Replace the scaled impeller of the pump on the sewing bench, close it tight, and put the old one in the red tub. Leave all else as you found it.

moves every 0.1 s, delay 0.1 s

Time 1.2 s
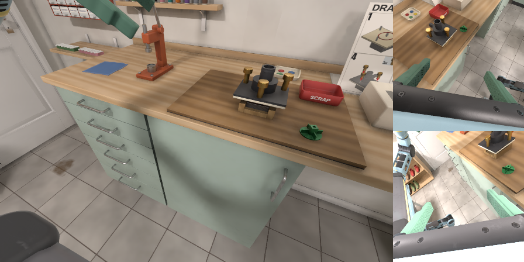C541 R572526265434552555572521566110e633561199 L480511330574566509497516401110e395537311 E523541

hold
R500497500 L500497500
R500491499e501488495 L500491499e504495502
R499483499e501479492 L500483499e507489502
R500476499501500500500e500473494 L500475499501500500500e508483502
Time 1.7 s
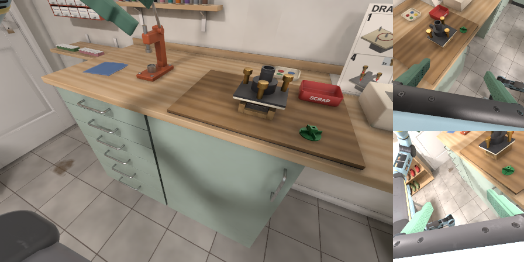C541 R572525265434552555572521566110e633561199 L480510330575566509497516401110e396538312 E523541

R500474500e500474497 L499474499e507480501
R500478500e499477498 L500478500e505481500
R500479500e499478497 L500480500e503481499
R500479500e499477496 L500479500e502481499
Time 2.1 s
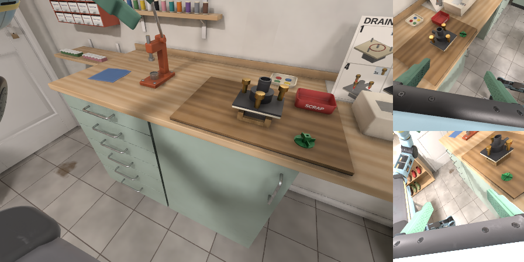C541 R573523267434552555572520567110e634558200 L481509332574566509497517401110e400538315 E523541

R500479500e499477496 L500479500e502480499
R500480500e499478496 L500480500e502481498
R500483501e499480495 L500483501e501483498
R500490501499500500500e498484492 L501490502499500500500e498488497
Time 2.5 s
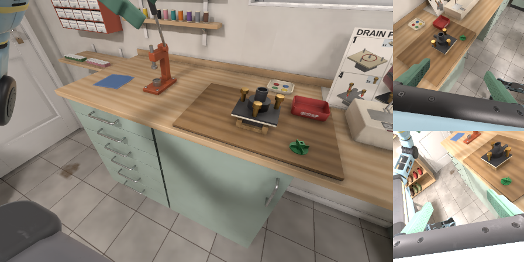C541 R574524270434552555572520567110e635557201 L482509335574566509497517401110e402539317 E523541

R501497501e499492493 L501498502e499495498
hold
hold
hold
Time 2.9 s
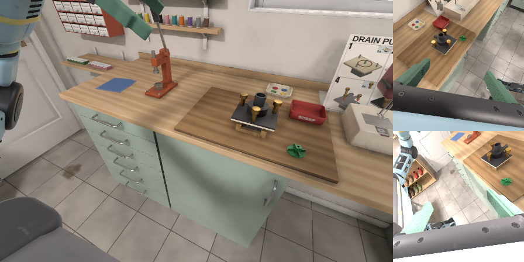C541 R575527271434552555572521566110e635559200 L483513337574566508497516401110e402541318 E523541

hold
E496500
E478502
E448504
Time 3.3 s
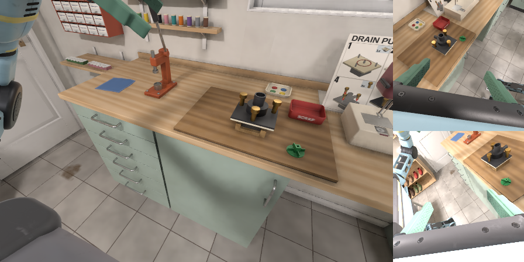C541 R575527272434552554571521567110e635559201 L482513337574566509498516401110e402541317 E522541

R500500500 E413507
E385508
E370510
E370509
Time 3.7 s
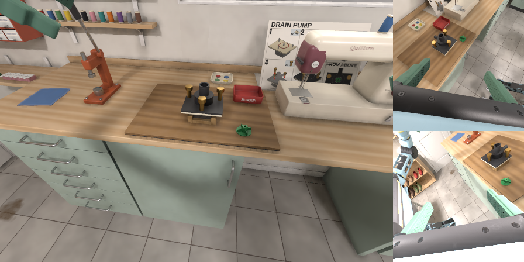C542 R554526296419552527542521588110e636558252 L444512323566566535534516407110e377540276 E501542

E385509
E414506
hold
hold
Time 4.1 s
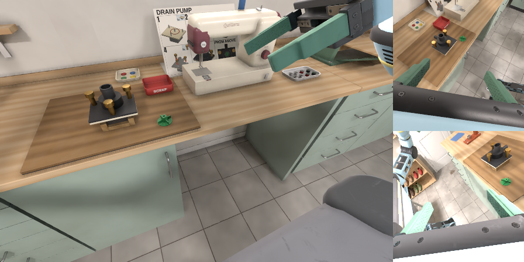C544 R516526315416552485495521598110e609558315 L406511286542566562574516434110e369540212 E473545

hold
hold
hold
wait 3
B502503500
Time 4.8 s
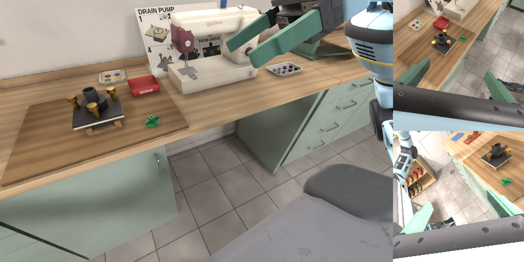C545 R514525315416552483493521598110e607557317 L405511284540566563575516436110e370540209 E471545

B506508500
B510513500
B513518500
B516522500
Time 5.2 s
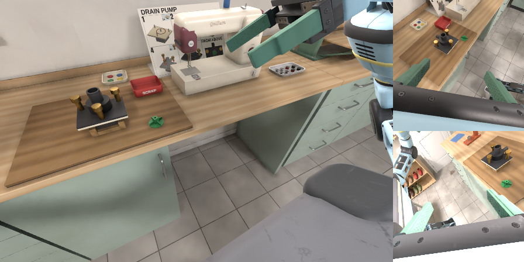C545 R514525315416552483493521598110e607557317 L405511284540566563575516436110e370540209 E471545

B520526500
B522530500
B524533500
B525534501
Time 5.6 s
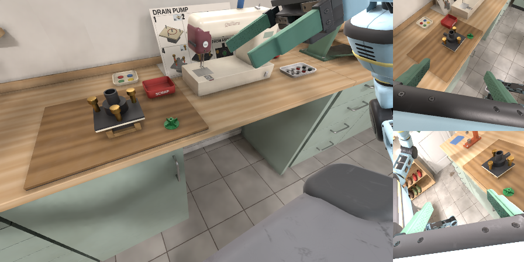C545 R514525315416552483493521598110e609557317 L405511284540566563575516436110e372540209 E471545

B527536501
B528537500
B528537500
B527537500
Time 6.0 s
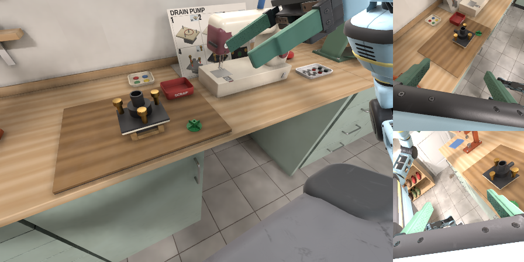C545 R514525315416552483493521598110e609557317 L405511284540566563575516436110e372540209 E471545

B526536500
B525534500
B524532501
B522529500
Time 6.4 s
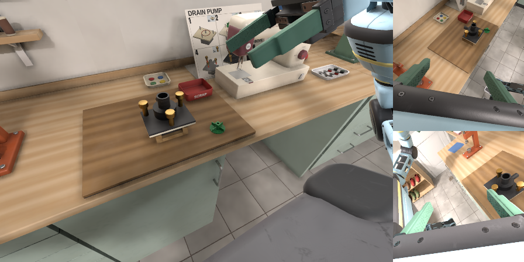C545 R514525315416552483493521598110e607557317 L405511284540566563575516436110e370540209 E471545

B519526500
B516522500
B512517500
B509512500
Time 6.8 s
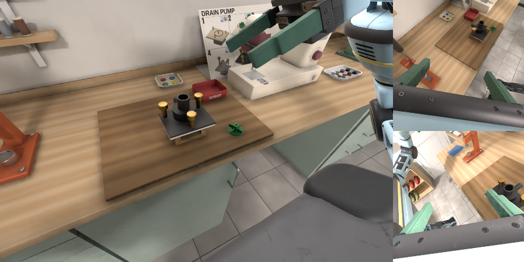C545 R514525315416552483493521598110e608557317 L405511284540566563575516436110e371540209 E472545

B506507500
hold
hold
hold
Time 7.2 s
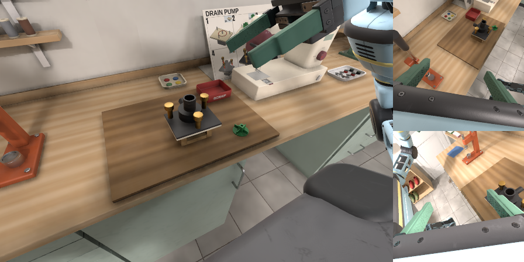C545 R514525315416552483493521598110e607557317 L405511284540566563575516436110e370540209 E472545

hold
hold
hold
hold
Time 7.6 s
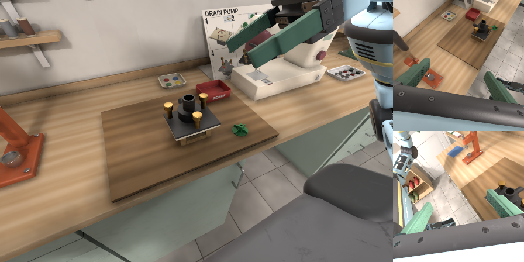C545 R514525315416552483493521598110e607557317 L405511284540566563575516436110e370540209 E471545

R500501501499501499460
R495505505495504495460
R489509510492507489460
R482514516495506485460
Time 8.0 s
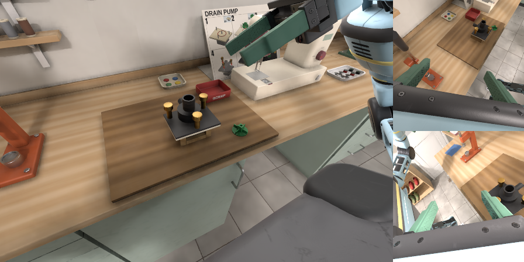C545 R512528317420558484500527596074e604555319 L405511284540566563575516436110e370540209 E471545

R478518520500503482464
R477520522503501481500
R477519522504501481500
R477519521504501481500
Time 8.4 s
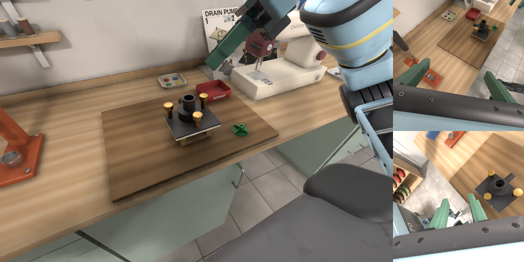C545 R503535325436575487509525596038e592551326 L405511284540566563575516436110e370540209 E471545

R477518521503501481500e469476509
R478518522503502481500e473470506
R479518522504502481500e472469504
R478519522504501481500e470470502
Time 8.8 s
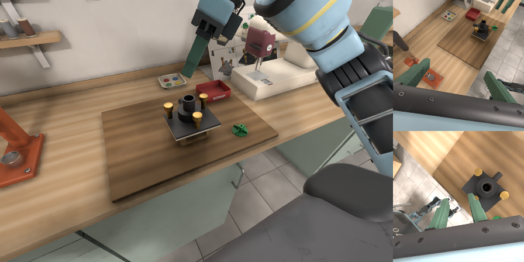C545 R492544335463593492517516597038e574539331 L405511284540566563575516436110e370540209 E471545

R477517522504501482500e467469500
R477517522504501482500e463471497 Le500501500
R479518521504502482500e461474495
R482525517503508485500e470481494
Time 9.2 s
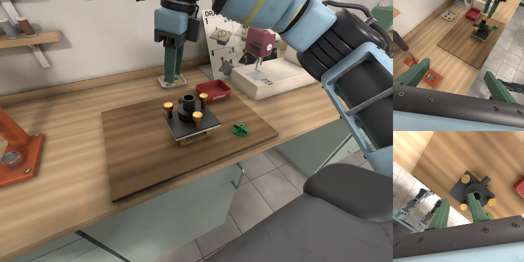C545 R484551343487599497521506598038e563529330 L405511284540566563575516436110e370540209 E471545

R487531512502514490500e480490496
R494529507501518495500e491498499
R498521503500518499500
R500512500500511500500
